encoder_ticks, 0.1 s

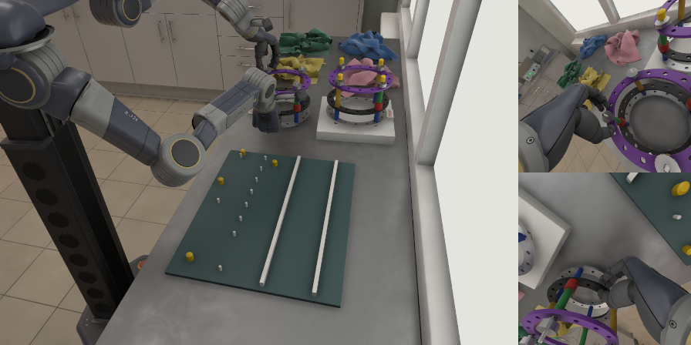R joints -4 53 -63 66 61 -63 153, 495 211 52, 12 94 -31, -4 -31 -95, 0, tips 15 39 123, 23 54 125, 6 53 126, -10 43 56, -22 42 51. L joints 68 97 -101 112 55 -82 102, 460 359 139, 0 0 -100, -62 -79 0, 35, tips 15 -22 124, 24 -71 125, 7 -72 125, -10 -40 66, -21 -39 59. Torso joints 660. Base. Camera 548 -823 641, -9 78 -62, 100 8 -4
2001,2650,1331,2796,2738,1334,3784,0,15,39,123,23,54,125,6,53,126,-10,43,56,-22,42,51,2818,3153,894,3320,2675,1115,3210,35,15,-22,124,24,-71,125,7,-72,125,-10,-40,66,-21,-39,59,660,0,0,2048

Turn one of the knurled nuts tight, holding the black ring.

2000,2652,1331,2794,2740,1332,3784,0,15,64,112,22,45,122,4,28,107,-10,43,56,-22,42,51,2818,3153,894,3320,2675,1115,3209,27,15,-27,124,24,-67,125,7,-68,125,-10,-40,65,-21,-39,59,660,0,0,2048
